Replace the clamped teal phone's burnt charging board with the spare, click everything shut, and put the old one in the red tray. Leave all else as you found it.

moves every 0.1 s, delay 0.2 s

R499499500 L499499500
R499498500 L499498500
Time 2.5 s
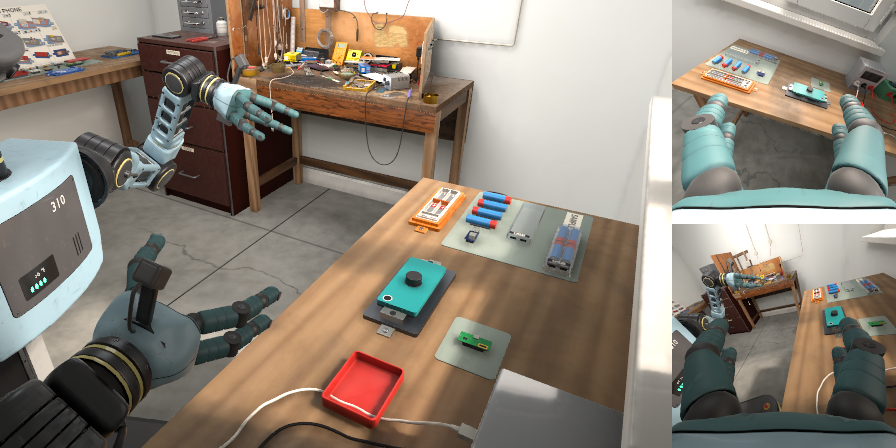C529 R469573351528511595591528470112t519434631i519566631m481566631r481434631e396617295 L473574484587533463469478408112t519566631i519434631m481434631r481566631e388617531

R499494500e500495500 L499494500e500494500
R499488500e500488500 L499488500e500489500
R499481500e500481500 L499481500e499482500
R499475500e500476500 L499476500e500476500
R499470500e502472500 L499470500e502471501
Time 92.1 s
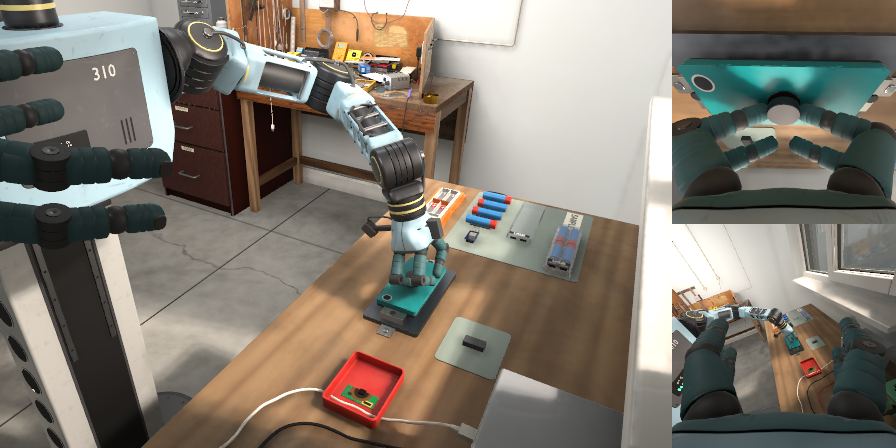C529 R463523322566511574569528433112t519434631i519566631m481566631r481434631e374567302 L541623417527594482551501586022t519519608i519481608m481486606r481513606e498559497

L499515501t500493497i500511495m500504497
L499513501t500492497i500512494m500504497r500496497
L499511501i500513494m500503498
L499506501
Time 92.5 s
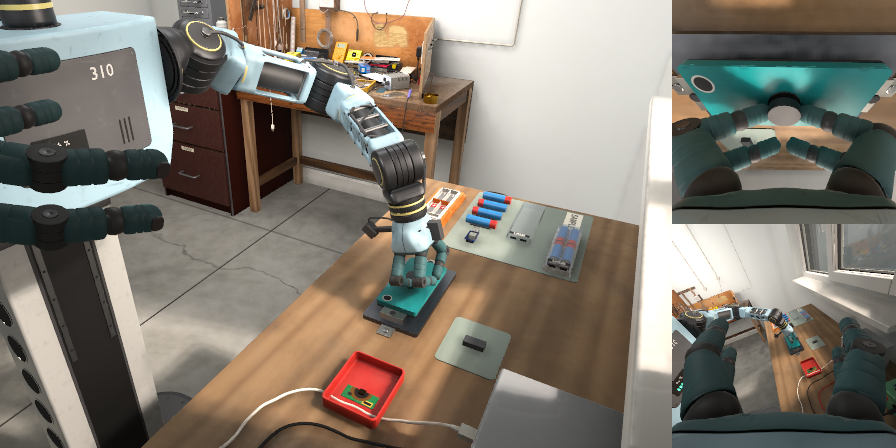C529 R463523321566511574569528434112t519434631i519566631m481566631r481434631e374567302 L541624417527595483551501586022t518519607i519481607m481490604r481509604e498559497

L498500501m500501500r500499500
L499497501
L499495501
hold
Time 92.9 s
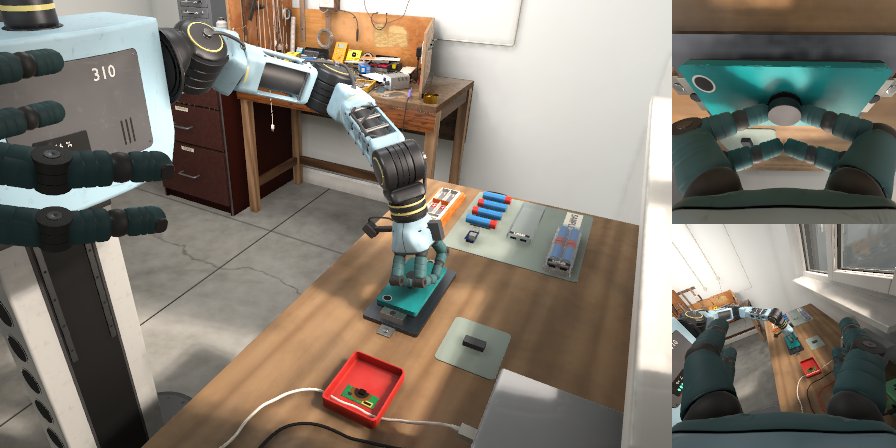C529 R464523321566511574569528434112t519434631i519566631m481566631r481434631e374568302 L541623417526595483551501586021t518519608i519482608m481492603r481508603e498559497

Lt500494497i500509495m500497502r500503502
Lt500493496i500510493m500498501r500502501
Lt500492495i500512492m500499500r500501500
Lt500491495i500513491m500502499r500498499
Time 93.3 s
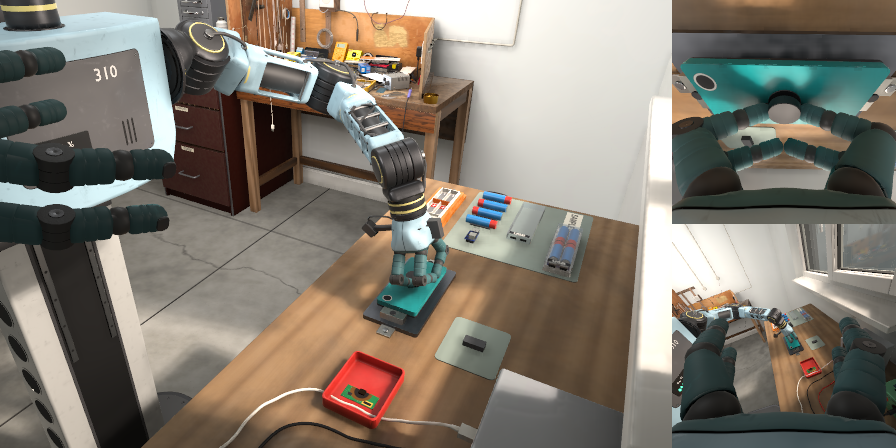C529 R463523321566511574569528433112t519434631i519566631m481566631r481434631e373567302 L541623417527595482551502586022t519519609i519481609m481491604r481508604e498559498

Lt500493496i500510494m500501499r500499499
Lt500498499i500504498m500501500
Lt500501500i500499500m500498501r500502501
Lt500504500i500497500m500496501r500505501
Lt500505500i500495499m500493501r500506501
Lt500516509i500485508m500481510r500519510
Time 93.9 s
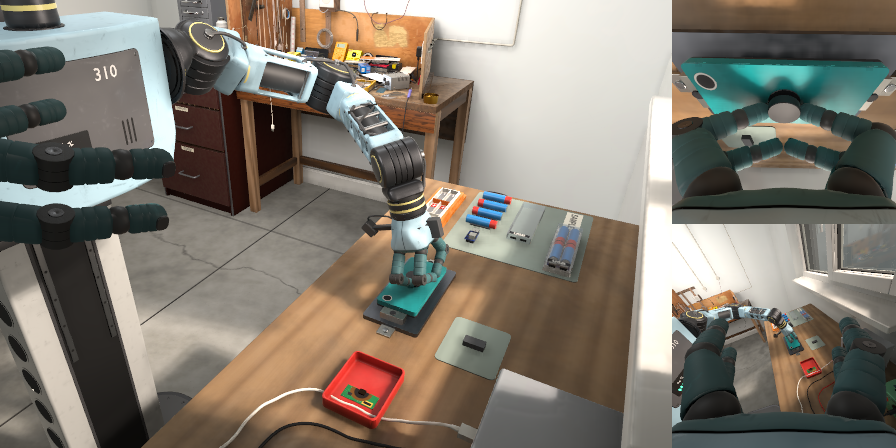C529 R463523322566511574569528433112t519434631i519566631m481566631r481434631e373567302 L541622417527594482551502586025t519521609i519479610m481490604r481510604e498559498

Lt500511507i500489506m500482510r500519510
Lt500506504m500484509r500516509
Lt500504502i500498501r500509504
Lt500504502r500505502
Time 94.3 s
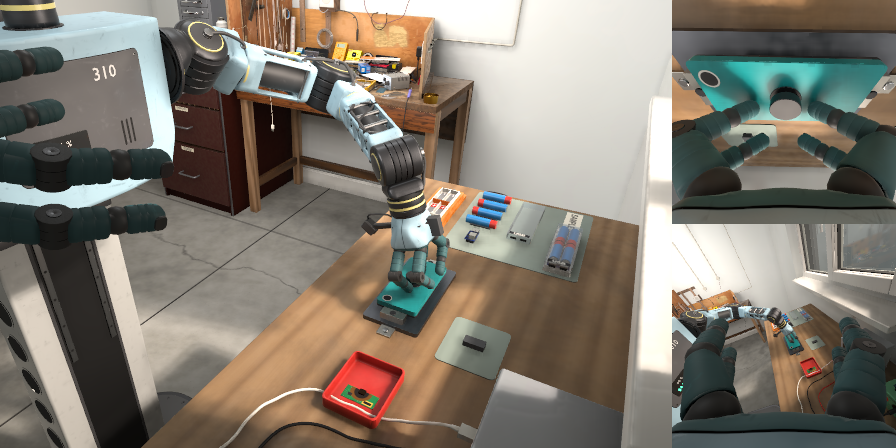C529 R463523321566511574569528433112t519434631i519566631m481566631r481434631e373567302 L540622417528594482551502586045t519530615i519468615m481473613r481527613e498558498

L500502502m500498501
L500499502t500505502
L500493502
L500483501t500504502
L498471501t500501500
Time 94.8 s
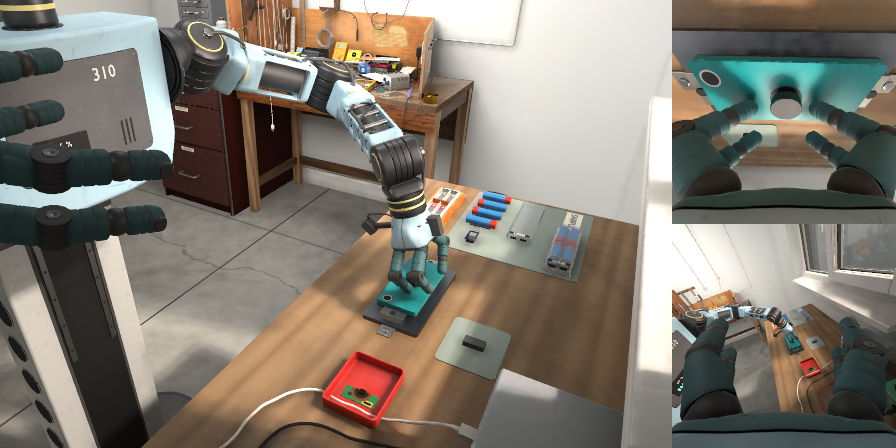C529 R463523321566511574569528434112t519434631i519566631m481566631r481434631e374567302 L541621417527595482551501586048t519532616i519468615m481469615r481532615e498558498

L493461502500500499500t500499499
L488455505501500499500
L479454509501500498500
L472457513502500498500
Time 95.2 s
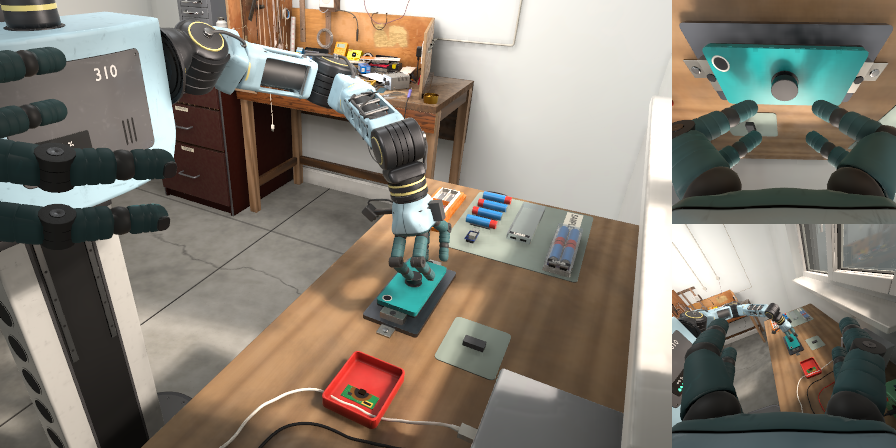C529 R463523322566511574569528434112t519434631i519566631m481566631r481434631e374567302 L540611418528594482551501586049t519533616i519468616m481468615r481532615e498554500

L467466515502499498500
L468475515502499498500
L474486512
L482494508502500499500
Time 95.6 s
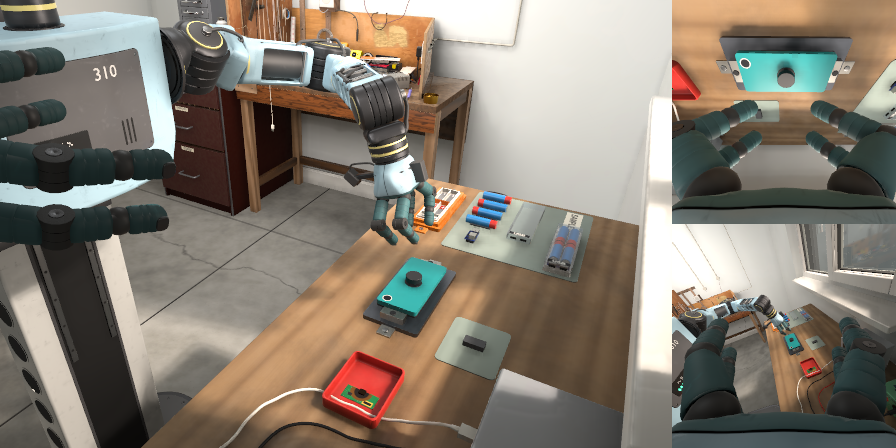C529 R463523322566511574569528434112t519434631i519566631m481566631r481434631e374567302 L532598421530594483551499586048t519532616i519468616m481468615r481532615e496549504

L490498504
hold
hold
hold
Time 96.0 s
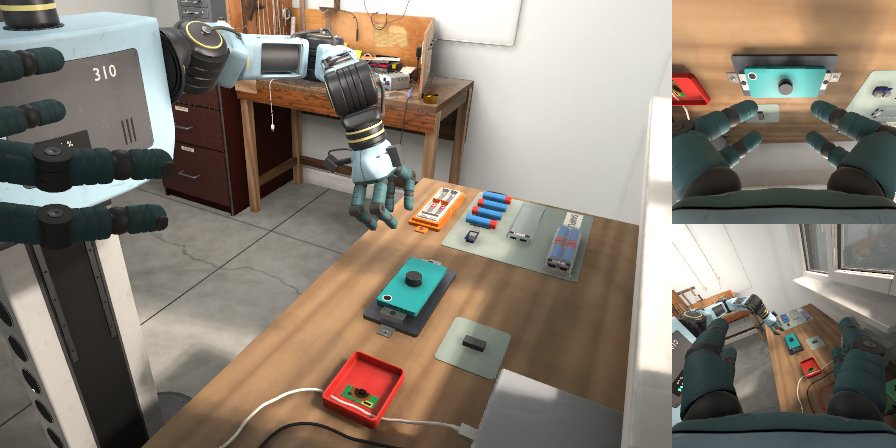C529 R463523322566511574569528434112t519434631i519566631m481566631r481434631e374567302 L525595424532594485550496586048t519532616i519468616m481468615r481532615e493546508

hold
hold
hold
hold
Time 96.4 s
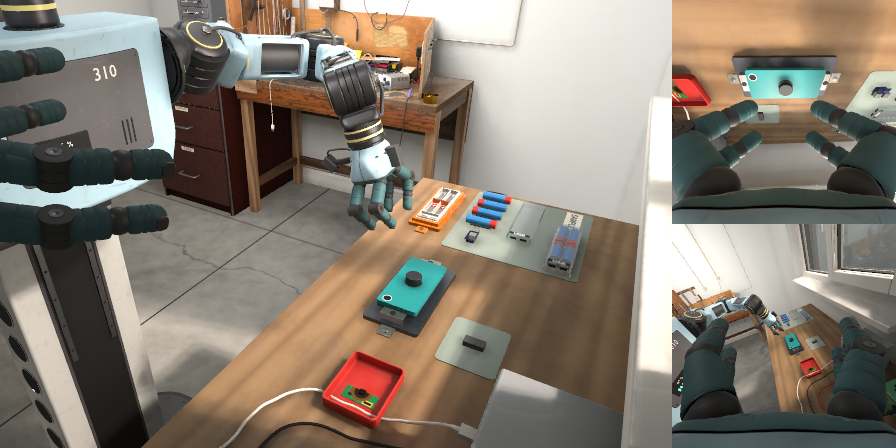C529 R463523322566511574569528433112t519434631i519566631m481566631r481434631e374567302 L525595424532594486550496586048t519532616i519468616m481468615r481532615e494546508

hold
hold
hold
hold
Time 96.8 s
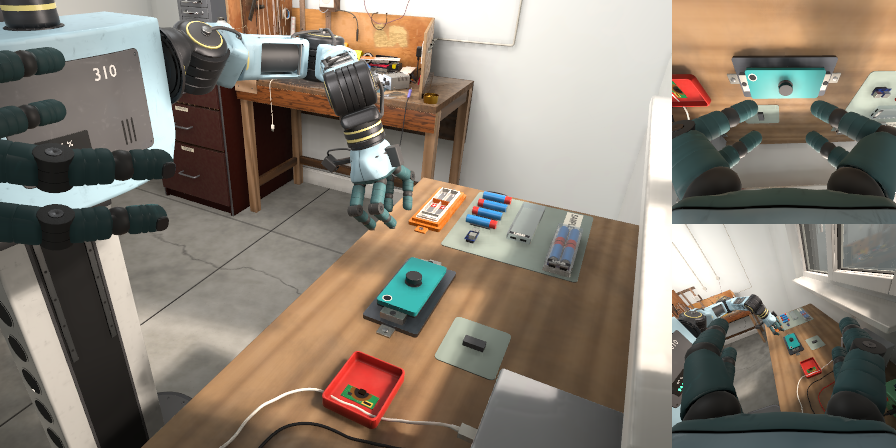C529 R463523322566511574569528433112t519434631i519566631m481566631r481434631e374567302 L525595424532594486550496586048t519532616i519468616m481468615r481532615e494546508

done
